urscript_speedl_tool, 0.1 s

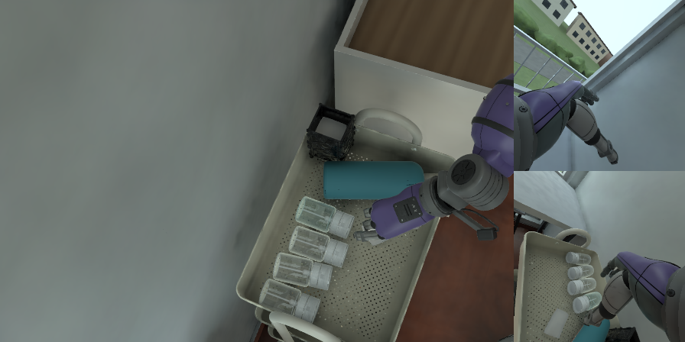R 89 1092 331, -20 95 24, -92 -10 -38, 56, tips 15 -1 124, 15 95 125, 6 44 74, -10 40 66. L 17 675 -127, -88 15 45, 44 -7 89, 96, tips 15 12 123, 21 -106 124, 4 -106 125, -13 -107 122. Camera 1979, -12 92 38, 99 12 0

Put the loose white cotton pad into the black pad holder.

speedl(in_tool([0.034, -0.145, 0.153, 0.13, -0.21, -0.24]), a=5) # right
rq_move(109) # right
set_thumb([0.000, 0.000, 0.000]) # right
set_index([0.000, 0.000, 0.000]) # right
set_middle([0.000, 0.000, 0.000]) # right
set_ring([0.000, 0.000, 0.000]) # right
speedl(in_tool([0.000, 0.000, 0.000, 0.00, 0.00, 0.00]), a=5) # left
rq_move(0) # left
set_thumb([0.000, 0.000, 0.000]) # left
set_index([0.000, 0.000, 0.000]) # left
set_middle([0.000, 0.000, 0.000]) # left
set_ring([0.000, 0.000, 0.000]) # left
